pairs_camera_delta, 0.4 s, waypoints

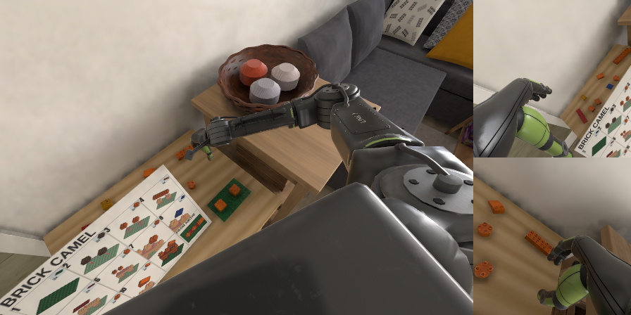R -126 -19 720, 0 53 85, -69 -61 39, 52, tips 15 13 124, 24 80 125, 6 80 126, -10 40 66, -22 39 60. L -406 105 180, 0 53 85, 44 76 -48, 96, tips 15 12 123, 21 -106 124, 4 -106 125, -13 -107 122, -28 -104 102. Base. Head -26 58. Camera 1424, 0 -53 -85

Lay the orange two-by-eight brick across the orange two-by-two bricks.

R: position x=-93 y=-39 z=+106 rotation rx=+0.1 ry=+2.9 rz=+4.4 grip=+1 thumb thumb_x=+0 thumb_y=+0 thumb_z=+0 index index_x=+0 index_y=+1 index_z=+0 ring ring_x=+0 ring_y=+0 ring_z=+0 little little_x=+0 little_y=+0 little_z=-1 | L: position x=-1 y=+0 z=+0 | base forward=+0 left=+0 turn_left=+0.0
